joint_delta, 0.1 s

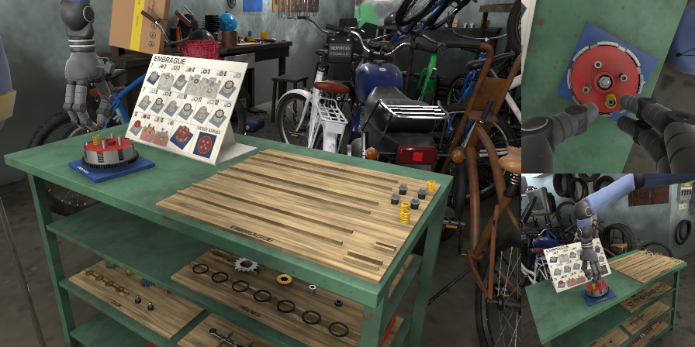R joints 93 1 -111 84 -70 4 1, 741 184 131, 1 0 -100, -99 13 -1, 25, tips 0 -24 177, 15 24 178, -15 23 178. Torso joints 793. Base. Camera -171 -511 403, 90 24 -37, 25 -97 0

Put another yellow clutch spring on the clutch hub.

R500507500508500497501505t500497500i500502500m500503500 B500500500
